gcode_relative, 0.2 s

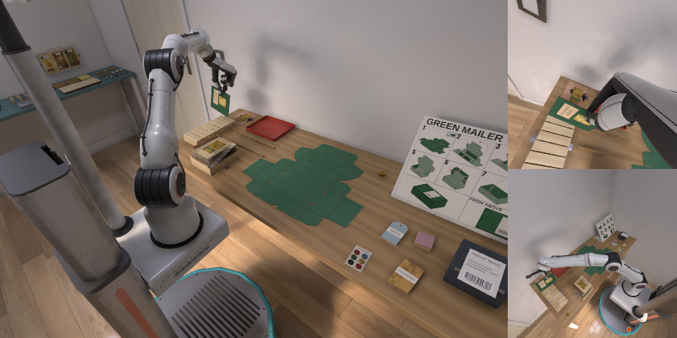R 696 437 222, -10 14 -98, 97 -20 -13, 0, tips 21 59 176, 24 75 178, 9 64 89, -15 60 79, -31 60 72. Base. Camera -175 -634 749, 55 58 -60, 67 -74 -10

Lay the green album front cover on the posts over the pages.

G91 G1 X-21.8 Y-22.5 Z6.4 A3.5 B4.6 C-5.6 S0.2
